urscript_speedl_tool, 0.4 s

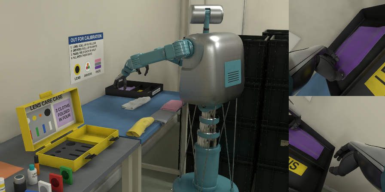R -12 514 2608, -13 99 7, -87 -14 48, 34, tips 15 22 124, 21 71 125, 4 71 125. L -170 601 2419, 4 100 -2, 85 -5 -52, 42, tips 15 -19 124, 21 -75 125, 4 -75 126. Base. Camera 1462, 0 26 97, 100 -1 0

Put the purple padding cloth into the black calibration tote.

speedl(in_tool([0.000, 0.000, 0.000, 0.00, 0.00, 0.00]), a=5) # right
rq_move(166) # right
set_thumb([0.000, 0.000, 0.000]) # right
set_index([0.000, 0.000, 0.000]) # right
set_middle([0.000, 0.000, 0.000]) # right
speedl(in_tool([0.001, 0.001, 0.019, 0.09, 0.00, 0.00]), a=5) # left
rq_move(138) # left
set_thumb([0.000, 0.000, 0.000]) # left
set_index([0.000, 0.000, 0.000]) # left
set_middle([0.000, 0.000, 0.000]) # left
set_base([0.000, 0.000, 0.000])
